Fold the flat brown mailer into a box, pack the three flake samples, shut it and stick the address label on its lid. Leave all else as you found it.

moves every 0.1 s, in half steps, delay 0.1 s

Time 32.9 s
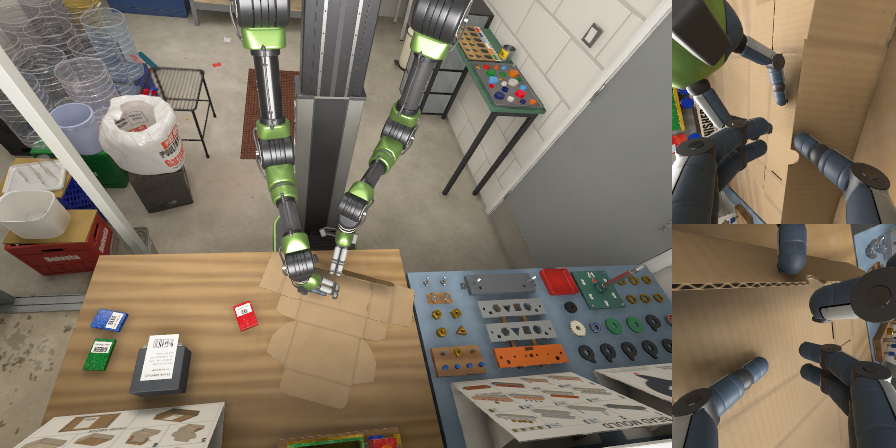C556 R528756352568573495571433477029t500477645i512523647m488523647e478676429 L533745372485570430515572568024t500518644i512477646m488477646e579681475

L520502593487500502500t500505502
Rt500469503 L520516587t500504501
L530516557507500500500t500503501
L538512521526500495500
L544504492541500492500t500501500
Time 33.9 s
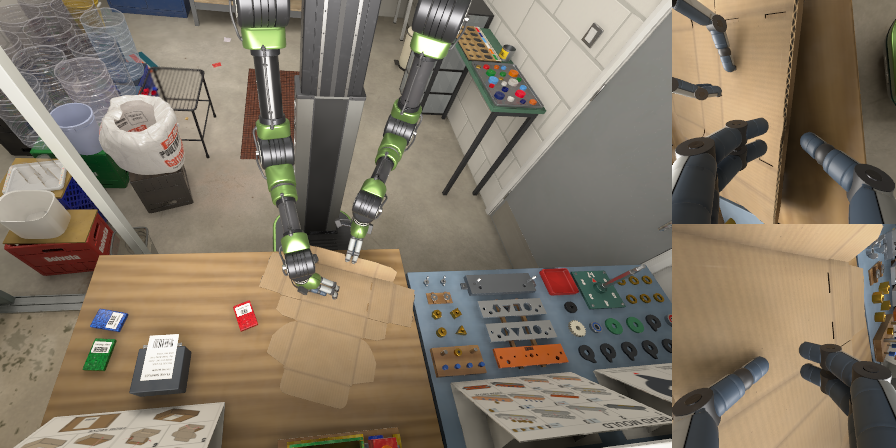C556 R528756352568574495571433477028t500477645i512523647m488523647e478676429 L548749384491589456519545587030t500524646i512477646m488477646e578681473

L522534483
L511520492513500498500
hold
hold
L500500500
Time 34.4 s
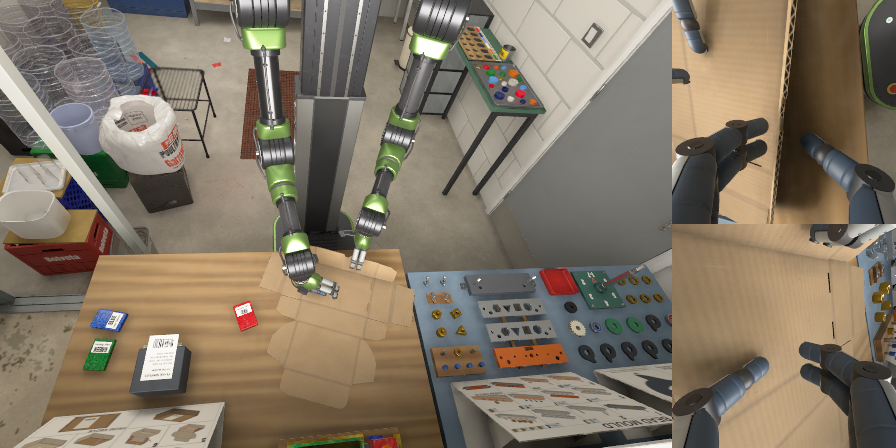C556 R528757352567574495571433477028t500477645i512523647m488523647e478676429 L551753382493594467520534592030t500524646i512477646m488477646e576681466

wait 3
L501500502
hold
Rt500470503
hold
hold
L500502497497500500500t500494500i500504500m500504500
L498504494496500501500
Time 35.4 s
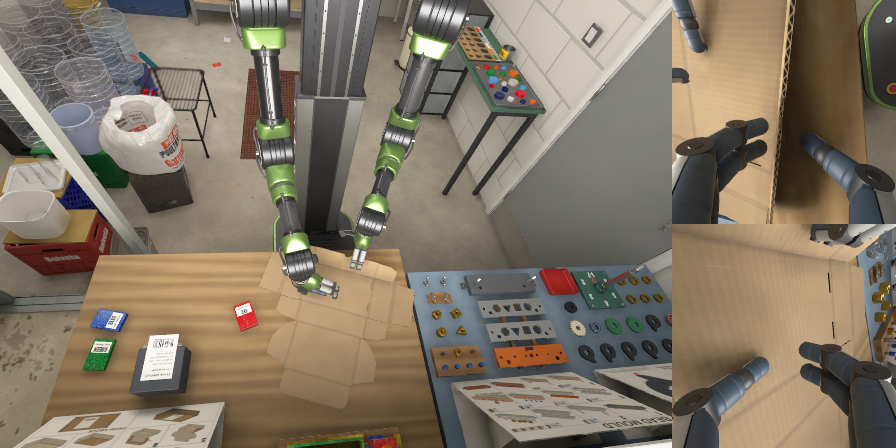C556 R528757352568574495571433477028t500477645i512523647m488523647e478676429 L551753382493594466520535592029t500524646i512477646m488477646e576681466

L497504492492500503500t500494500i500504500m500504500
R500520513 L497506492492500503500t500494500i500505500m500505500
R500510513 L498504494t500494500
R500498513 Lt500494500i500504500m500504500
R500488513 Lt500494500i500505500m500505500
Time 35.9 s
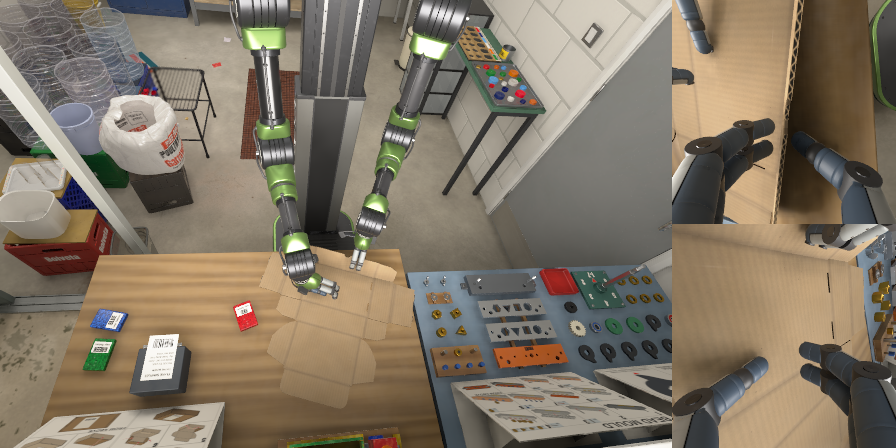C556 R528756352568574495571433477031t500474646i512523647m488523647e478676429 L551754380492592463519538590013t500514646i512484646m488484646e576681467

R498482514 Lt500494500
R495486514t500477501 L500498503t500494500i500505500m500505500
Rt500483500 Lt500499499i500505500m500505500
R497500510503496500500t500490500 L498498507499496498500t500500499i500505500m500505500
R500504507503490500500t500495500 L492500513499492498500i500505500m500505500
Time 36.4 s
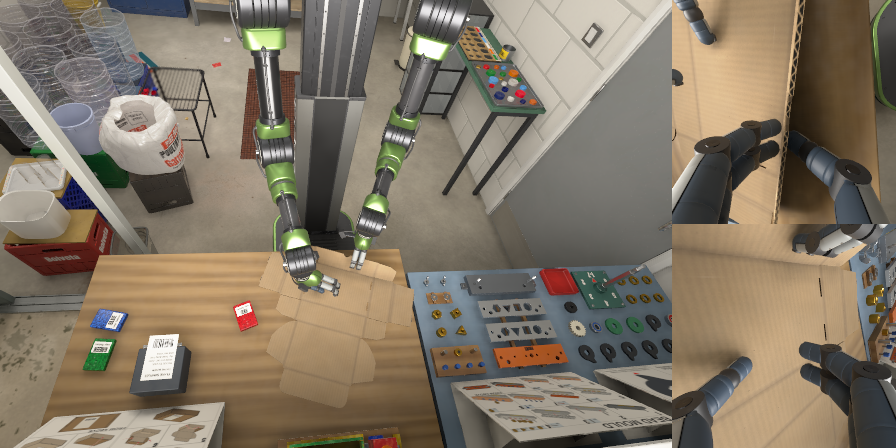C556 R528753354568574496571434477046t500460648i512523647m488523647e478677431 L551754380492592462519539590002t500510646i512490647m488490647e577681467

R504504512502482499500t500499500 L485500524500484500500i500505500m500505500
R506504515502474499500t500502500 L480500533500474500500t500497499i500502499m500502499
R510504520500466500500t500505499 L474500542500466500500t500491496i500505497m500506497
R514502522500462500500t500507499 L470500547500462500500t500485493i500508495m500510495
R514500522500462500500t500508499 L470500547500462500500t500484492i500510495m500512494
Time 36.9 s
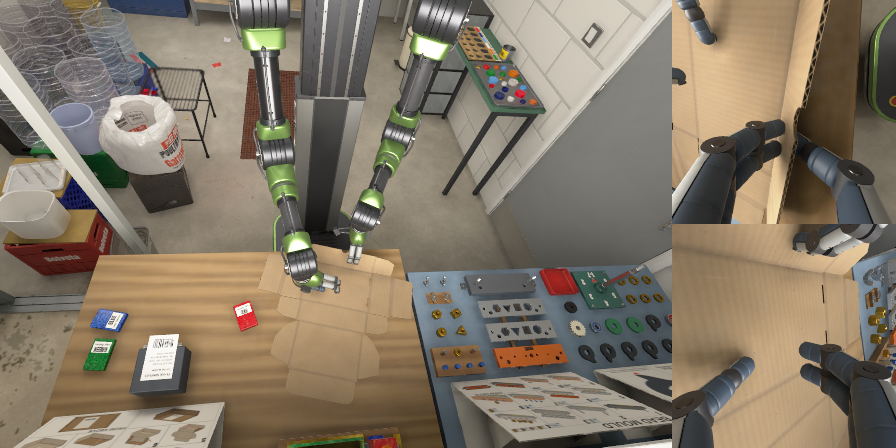C556 R529754357567574509574434489041t500465647i512523647m488523647e479676428 L547754387500592461502539592000t500508645i512493646m488492647e578681471

R513498520500464500500t500509499 L473500540498466501500
R509498516500472500500t500508499 L478500534498472501500t500486493m500513494
R507498512500480500500t500506499 L482500523501480502500
L490500513501488502500
R501500504500494500500
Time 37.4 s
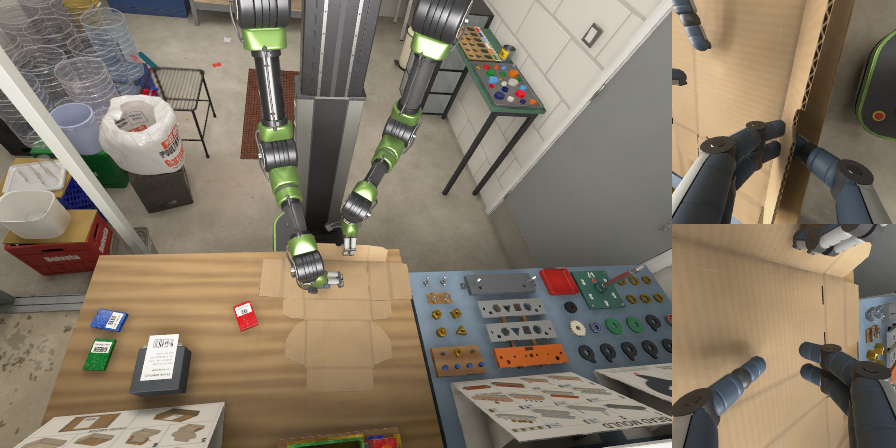C556 R531753360564574522575434504031t500475646i512523647m488523647e481675426 L543754393507592462485539591000t500508644i512494645m488492647e579681475

hold
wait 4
L501500504
hold
L501498504
hold
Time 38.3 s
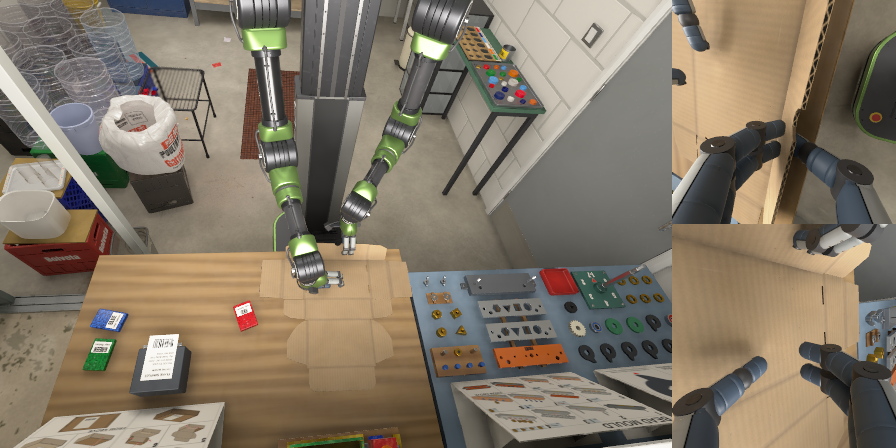C556 R531753360564574523575434504030t500475646i512523647m488523647e481675426 L543754393507592462484539591000t500508644i512494645m488492647e579681475

hold
hold
L500500503500498500500
L500500503500496500500
L497500502500492500500t500487494m500514494
L497500502500488500500
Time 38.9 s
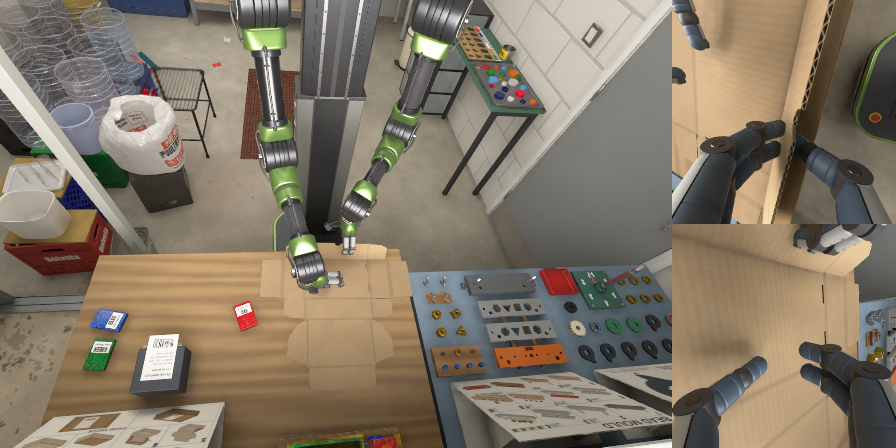C556 R531753360564574523575434504030t500475646i512523647m488523647e481675426 L542754393507592462483539591000t500508644i512494645m488492647e579681475

L495498504500486500500
L495498504500486500500
L497498502500488500500i500508497m500515493
L497500502500490500500
L500500503
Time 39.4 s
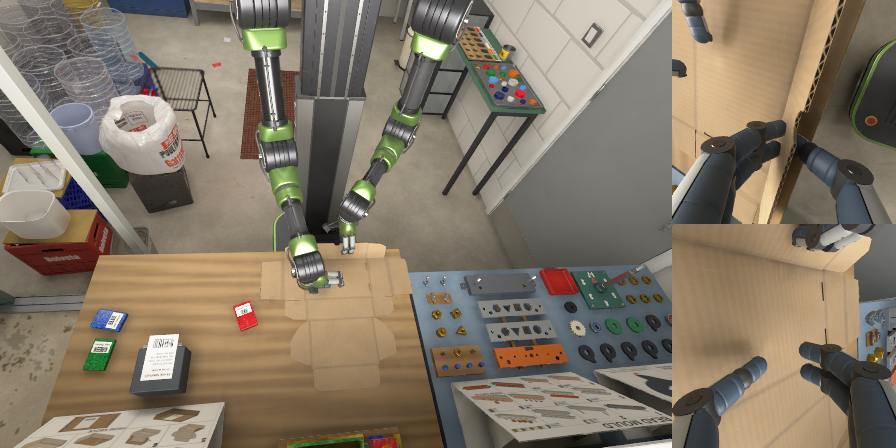C556 R531753360564574523575434504030t500475646i512523647m488523647e481675426 L542754394511592463475539589000t500508644i512494646m488491647e579681474

hold
hold
hold
R500500500499502498500 Lt500493497i500504498m500508496
R499502498499504498500 Lt500499500i500501500m500501500
R496502498499506498500 Lt500502500i500498500m500498500
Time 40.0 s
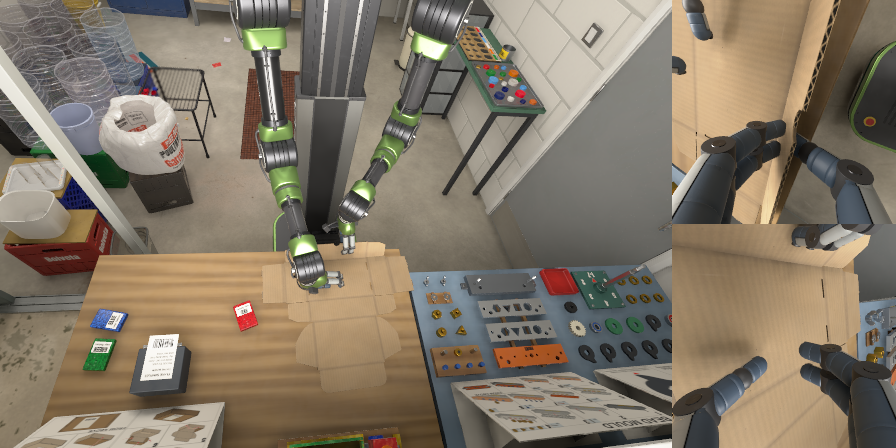C556 R531754359564574522575434504030t500475646i512523647m488523647e481675426 L542754394511592463474539588000t500508645i512494646m488491647e579681475

R495504496500506500500 L500496503498502501500t500503500i500497500m500497500
R496510498 L501480512494514499500t500504500i500496500m500496500
R499518498 L502462523489524498500t500508500i500491500m500492500
R500524500 L499444536482524496500t500512501i500487501m500488500
R500526503 L498440541479520496500i500488501m500490500
